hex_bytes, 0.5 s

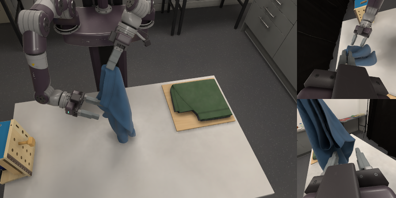R -164 826 550, 96 21 -17, -17 -1 -99, 56. L -104 625 609, -40 71 -58, -15 57 81, 7. Base. Camera 1139, 4 80 60, 100 -5 0

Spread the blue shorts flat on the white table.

8067AE804800800800677800800800800800800EC3800800800
